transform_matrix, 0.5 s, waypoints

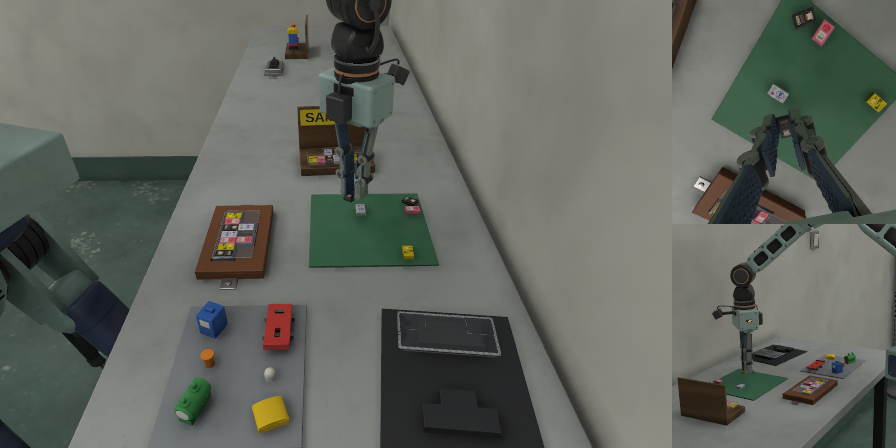R 499 322 873, 1 1 -100, 93 -36 1, 15. Camera 661 -300 1272, -24 76 -60, 95 30 0
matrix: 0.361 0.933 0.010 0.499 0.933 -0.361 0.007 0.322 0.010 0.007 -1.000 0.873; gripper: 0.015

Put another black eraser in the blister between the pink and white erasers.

matrix: 0.798 0.603 0.001 0.398 0.603 -0.798 0.004 0.241 0.003 -0.003 -1.000 0.873; gripper: 0.012
